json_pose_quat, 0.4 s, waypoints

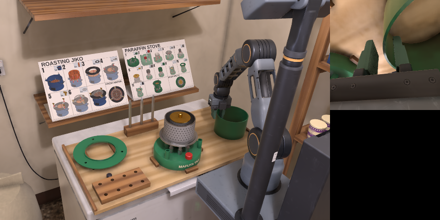R 482 -148 116, 1 1 -100, -34 -94 -1, 28. Base. Camera -493 789 925, 72 -47 -52, -52 -85 5
{"arm": {"position": [0.482, -0.148, 0.116], "rotation": [0.004, -0.985, 0.175, -0.002], "gripper": 0.028}, "base": [0.000, 0.000, 0.000]}

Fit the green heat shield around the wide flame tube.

{"arm": {"rotation": [-0.002, -0.984, 0.177, 0.000], "gripper": 0.000}}
